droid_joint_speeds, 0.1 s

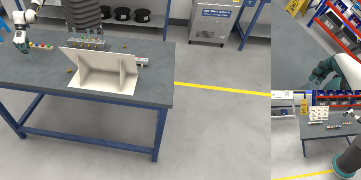R joints 36 43 42 26 -51 12, 486 -691 937, 0 0 -100, 77 -64 0, 19, tips 15 29 124, 24 63 126, 6 64 125, -10 40 65, -21 39 59. Torso joints 448. Base. Camera 1795 -829 1663, -53 46 -71, 65 76 1

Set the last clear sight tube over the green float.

[0.00, 0.00, 0.00, 0.00, 0.00, 0.00, 0.96, 0.000, 0.000, 0.000, 0.000, 0.000, 0.000, 0.000, 0.000, 0.000, 0.000, 0.000, 0.000, 0.009, 0.000, -0.014, 0.000, 0.000, 0.000, 0.00]
